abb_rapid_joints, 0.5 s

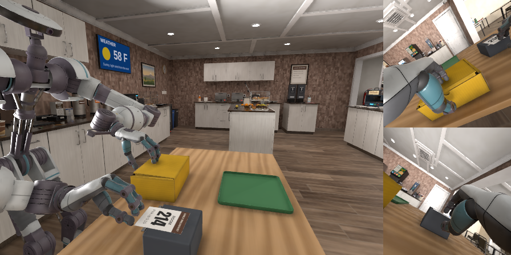R joints 73 64 -90 112 -53 -60 123, 748 -297 76, 85 1 -53, 53 0 85, 26, tips 21 35 153, 30 81 155, 6 82 155. L joints 80 32 -84 127 2 -99 88, 625 -13 95, 37 3 -93, -93 -7 -37, 71, tips 21 -12 153, 30 -103 155, 5 -104 155. Torso joints 490. Base. Camera 1016 -677 379, -27 95 -19, 96 27 0
T_ROB_R: MoveAbsJ [73.3,63.8,-90.2,111.6,-52.6,-60.4,122.8], vmax, fine, tool0;
T_ROB_R: g_MoveTo 26.3;
T_ROB_R: Set_thumb [21.5,34.6,153.4];
T_ROB_R: Set_index [29.7,80.9,154.5];
T_ROB_R: Set_middle [5.9,81.7,154.6];
T_ROB_L: MoveAbsJ [79.5,32.0,-84.1,126.9,2.3,-98.8,87.6], vmax, fine, tool0;
T_ROB_L: g_MoveTo 70.6;
T_ROB_L: Set_thumb [21.2,-12.2,153.5];
T_ROB_L: Set_index [30.2,-102.7,154.7];
T_ROB_L: Set_middle [5.5,-103.7,154.7];
Set_torso [490.2];
Set_base [0.0,0.0,0.0];

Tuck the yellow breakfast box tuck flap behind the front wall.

T_ROB_R: MoveAbsJ [73.3,63.6,-90.1,111.3,-52.6,-60.2,122.8], vmax, fine, tool0;
T_ROB_R: g_MoveTo 26.6;
T_ROB_R: Set_thumb [21.6,34.3,153.5];
T_ROB_R: Set_index [29.6,80.9,154.6];
T_ROB_R: Set_middle [5.9,81.5,154.8];
T_ROB_L: MoveAbsJ [78.9,32.0,-85.0,125.6,2.4,-97.5,88.4], vmax, fine, tool0;
T_ROB_L: g_MoveTo 70.5;
T_ROB_L: Set_thumb [21.3,-12.3,153.8];
T_ROB_L: Set_index [30.2,-102.8,154.7];
T_ROB_L: Set_middle [6.5,-102.8,154.0];
Set_base [0.1,0.1,0.0];
